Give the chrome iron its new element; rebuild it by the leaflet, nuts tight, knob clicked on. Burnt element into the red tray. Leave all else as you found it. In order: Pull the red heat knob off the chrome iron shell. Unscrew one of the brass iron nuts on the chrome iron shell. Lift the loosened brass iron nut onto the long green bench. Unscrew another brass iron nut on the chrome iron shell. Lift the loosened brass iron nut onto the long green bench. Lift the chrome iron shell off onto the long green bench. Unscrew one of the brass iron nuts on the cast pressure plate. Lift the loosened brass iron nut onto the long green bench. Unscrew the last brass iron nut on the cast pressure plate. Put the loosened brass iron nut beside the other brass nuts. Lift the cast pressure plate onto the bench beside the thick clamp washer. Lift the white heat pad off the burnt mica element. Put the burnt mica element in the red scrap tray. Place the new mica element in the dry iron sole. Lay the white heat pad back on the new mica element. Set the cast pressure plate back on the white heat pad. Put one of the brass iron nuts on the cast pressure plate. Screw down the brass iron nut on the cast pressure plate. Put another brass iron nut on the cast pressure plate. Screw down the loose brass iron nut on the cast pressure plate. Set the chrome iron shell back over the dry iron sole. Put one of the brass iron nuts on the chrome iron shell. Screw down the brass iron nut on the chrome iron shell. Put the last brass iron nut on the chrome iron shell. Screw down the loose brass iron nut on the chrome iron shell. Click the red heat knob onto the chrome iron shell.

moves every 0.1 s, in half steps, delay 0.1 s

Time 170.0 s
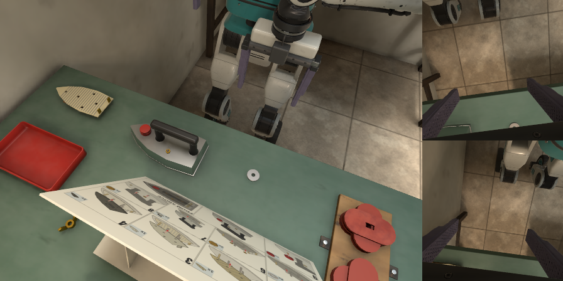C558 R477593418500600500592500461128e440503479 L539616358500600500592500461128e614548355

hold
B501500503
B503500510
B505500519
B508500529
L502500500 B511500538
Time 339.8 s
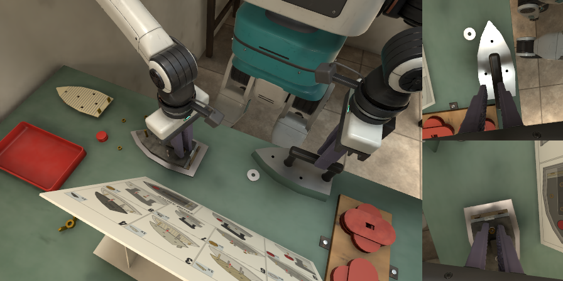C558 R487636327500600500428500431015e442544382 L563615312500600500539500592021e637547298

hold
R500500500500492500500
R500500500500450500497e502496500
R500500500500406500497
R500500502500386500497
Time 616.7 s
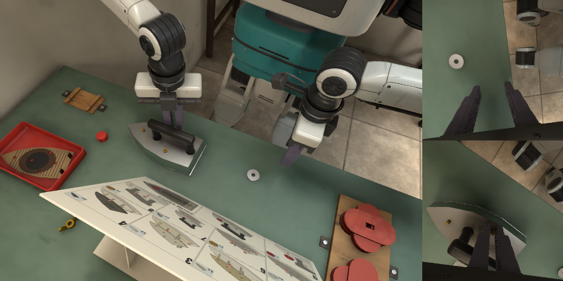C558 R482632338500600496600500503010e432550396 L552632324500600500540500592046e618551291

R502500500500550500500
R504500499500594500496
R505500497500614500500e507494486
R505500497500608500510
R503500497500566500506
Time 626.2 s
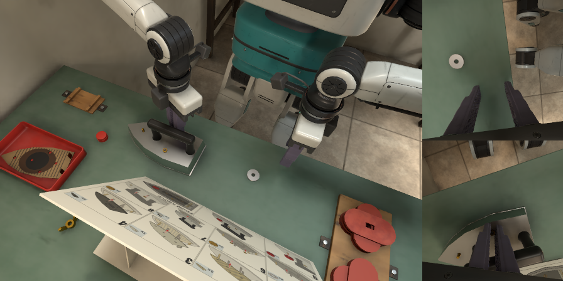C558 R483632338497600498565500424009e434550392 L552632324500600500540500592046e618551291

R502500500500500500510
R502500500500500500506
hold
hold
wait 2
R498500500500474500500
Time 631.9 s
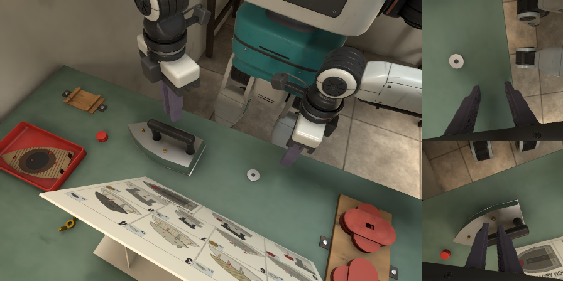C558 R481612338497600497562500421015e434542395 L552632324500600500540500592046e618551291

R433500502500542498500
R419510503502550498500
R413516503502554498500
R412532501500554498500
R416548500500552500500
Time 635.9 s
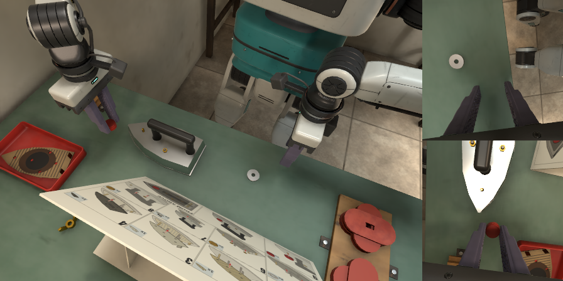C558 R444625339500600499460499408026e427549412 L552632324500600500540500592046e618551291

R570454501e512466479
R547490500e508492480
R524528499e501512487
R508556500
R500560500
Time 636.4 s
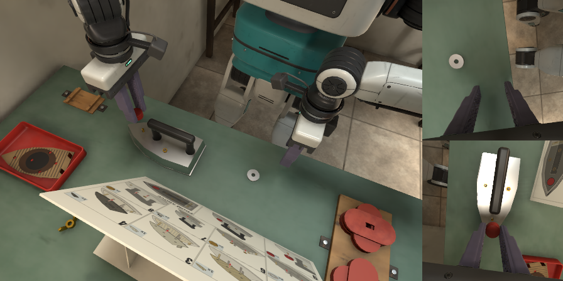C558 R461617339500600500460500409026e429543406 L552632324500600500540500592046e618551291

R500552500
R500530500
R500510500
hold
hold
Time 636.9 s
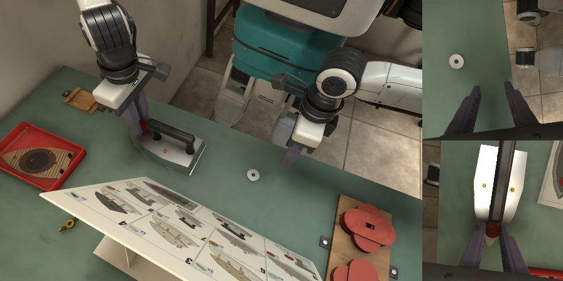C558 R461628339500600500460500408026e428548406 L552632324500600500540500592046e618551291

R500504500
R500508500
R500512500
R500514500
R500510500
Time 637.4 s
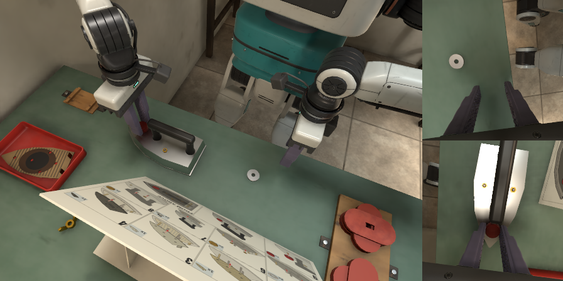C558 R461629339500600500460500408026e428549406 L552632324500600500540500592046e618551291

hold
hold
R500506500
R498512500
R498516500
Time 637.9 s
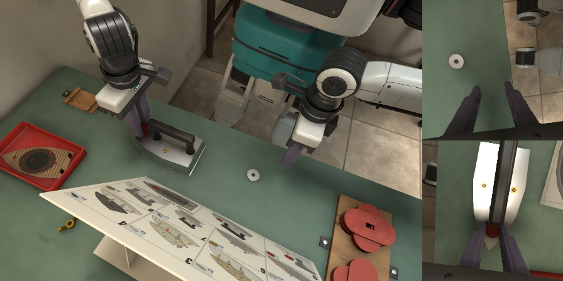C558 R461631339500600500460500408026e428550405 L552632324500600500540500592046e618551291

R498520500
hold
R498520500
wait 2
R498510500
R498502500500500500519
R500500500
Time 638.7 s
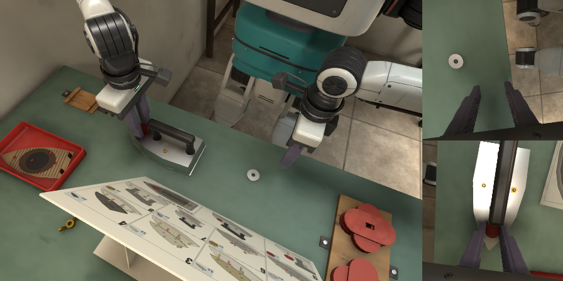C558 R461631339500600500460500408026e428550405 L552632324500600500540500592046e618551291

hold
hold
hold
hold
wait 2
R500484500
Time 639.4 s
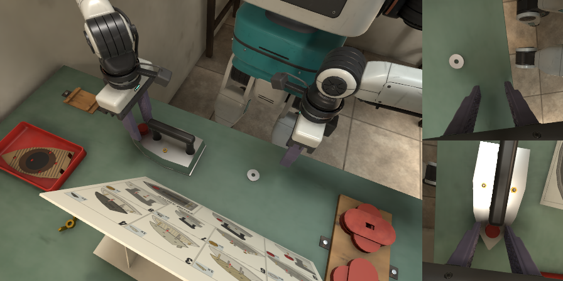C558 R461631339500600500460500408045e428550405 L552632324500600500540500592046e618551291

R497466503
R487450515
R474442532
R454444553e488478568
R440452570
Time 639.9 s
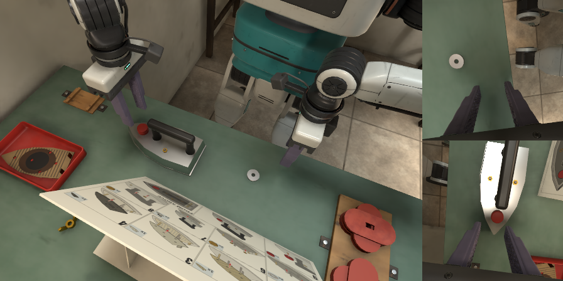C558 R457619344500600499460499408045e427546411 L552632324500600500540500592046e618551291

R447464565
R463476545
R480488523
hold
hold
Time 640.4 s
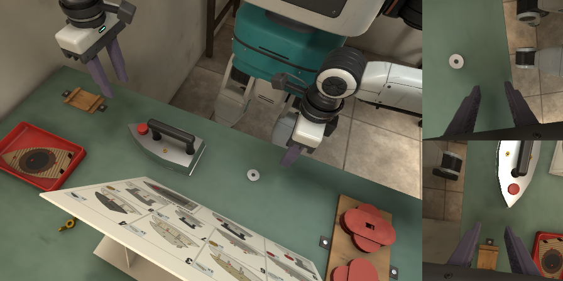C558 R446612356501600499460499408045e425545429 L552632324500600500540500592046e618551291

hold
hold
hold
hold
hold
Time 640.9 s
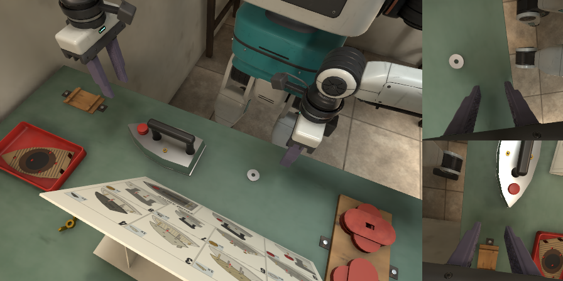C558 R446612356500600500460500408045e425545429 L552632324500600500540500592046e618551291

hold
hold
hold
hold
hold
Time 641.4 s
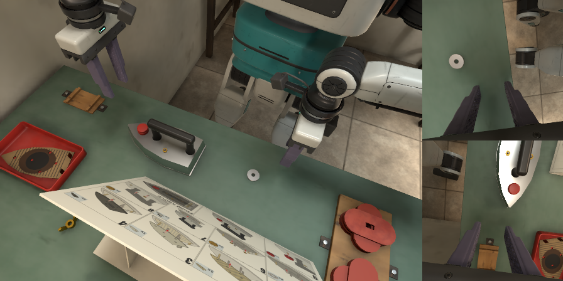C558 R446612356500600500460500408045e425545429 L552632324500600500540500592046e618551291

done
